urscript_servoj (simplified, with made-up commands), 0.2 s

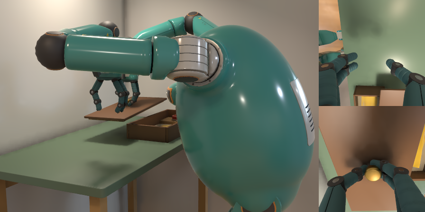R joints 123 79 -111 103 -72 71 46, 488 -294 128, 0 0 -100, -100 6 0, 6, tips 0 -15 144, 12 5 144, -12 11 145. L joints 101 51 -61 120 -81 99 88, 374 71 172, 0 0 -100, 100 -7 0, 60, tips 0 39 145, 12 -38 146, -12 -38 146. Torso joints 443. Base. Camera -262 1209 377, 37 -91 -16, -93 -38 -1
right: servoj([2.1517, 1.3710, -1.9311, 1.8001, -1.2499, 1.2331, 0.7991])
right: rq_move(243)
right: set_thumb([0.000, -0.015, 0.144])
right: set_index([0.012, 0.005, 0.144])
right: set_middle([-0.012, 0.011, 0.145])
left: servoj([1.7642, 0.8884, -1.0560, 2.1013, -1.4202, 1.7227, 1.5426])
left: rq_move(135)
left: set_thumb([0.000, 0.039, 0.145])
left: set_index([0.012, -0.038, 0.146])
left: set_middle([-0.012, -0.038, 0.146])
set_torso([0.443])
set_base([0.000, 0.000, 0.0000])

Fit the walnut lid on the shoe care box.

right: servoj([2.1757, 1.4127, -1.9430, 1.8464, -1.2543, 1.2434, 0.8059])
right: rq_move(255)
right: set_thumb([0.000, 0.000, 0.136])
right: set_index([0.012, -0.005, 0.140])
right: set_middle([-0.012, -0.004, 0.139])
left: servoj([1.7723, 0.8906, -1.0510, 2.1058, -1.4150, 1.7280, 1.5487])
left: rq_move(134)
set_torso([0.441])
set_base([0.000, 0.000, 0.0001])
